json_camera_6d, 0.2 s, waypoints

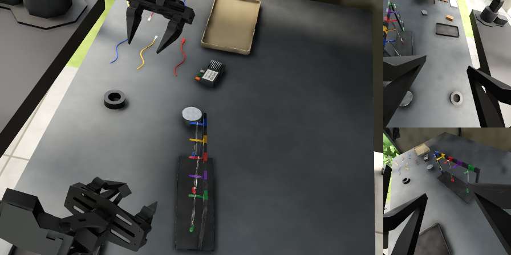R -96 123 1025, 44 -18 88, 83 44 -33, 66. L -101 -181 1276, -36 92 -12, -92 -33 23, 66. Camera 1034, 7 -69 -72
{"right": {"position": [-0.096, 0.123, 1.025], "rotation": [0.331, -0.877, -0.349, 0.835, 0.445, -0.325], "gripper": 0.066}, "left": {"position": [-0.101, -0.181, 1.276], "rotation": [-0.170, -0.188, -0.967, -0.916, -0.332, 0.225], "gripper": 0.066}}

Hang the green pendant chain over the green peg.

{"done": true}
